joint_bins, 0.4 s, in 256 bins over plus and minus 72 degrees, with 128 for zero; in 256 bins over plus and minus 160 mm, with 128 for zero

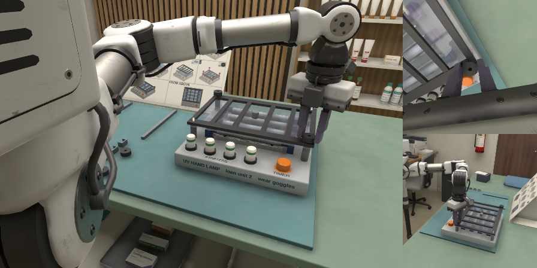R joints -25 96 82 99 83 97 125, 707 -216 116, 0 0 -100, -33 -94 0, 27. Torso joints 620. Base. Camera 145 -184 394, 82 32 -48, 36 -93 1

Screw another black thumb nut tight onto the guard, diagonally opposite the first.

128 128 128 128 128 128 128 48 128 128 128 128
